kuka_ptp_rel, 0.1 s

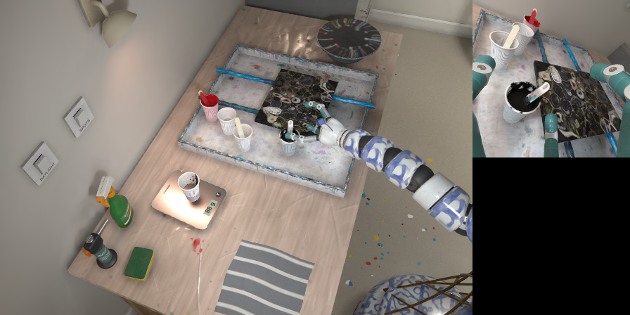R joints 10 -6 -21 30 -25 -8 76, 671 -295 189, 87 -39 -31, -41 -91 0, 103, tips 0 -78 146, 51 29 146, -37 22 147. Torso joints 724. Camera 507 537 1164, 27 -52 -81, -92 -38 -6

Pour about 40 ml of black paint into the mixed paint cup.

PTP_REL {A1 1.10, A2 0.02, A3 0.41, A4 -0.49, A5 0.51, A6 0.44, A7 0.28}
GRIP(103.5)
